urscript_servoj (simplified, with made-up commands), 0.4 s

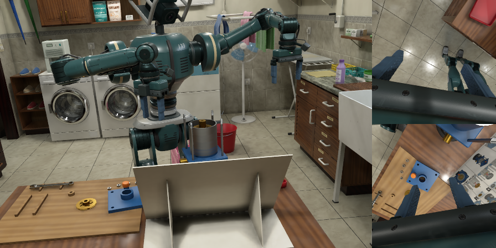R joints 95 45 -83 103 -84 99 116, 451 -188 1131, 0 0 -100, 83 56 0, 57. L joints -18 116 21 105 114 -85 23, 395 405 1168, 0 0 -100, 0 -100 0, 110. Torso joints 490. Base. Camera 1488 -484 1463, -88 35 -33, 39 92 -6
right: servoj([1.6554, 0.7789, -1.4431, 1.8044, -1.4714, 1.7356, 2.0180])
right: rq_move(124)
left: servoj([-0.3164, 2.0224, 0.3723, 1.8315, 1.9908, -1.4839, 0.3971])
left: rq_move(0)
set_torso([0.490])
set_base([0.000, 0.000, 0.0000])

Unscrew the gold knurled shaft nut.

right: servoj([1.6920, 0.4951, -1.4734, 1.6356, -1.4523, 1.7134, 2.3955])
left: servoj([-0.3170, 2.0211, 0.3718, 1.8314, 1.9902, -1.4830, 0.3965])
set_base([0.000, 0.000, -0.0001])
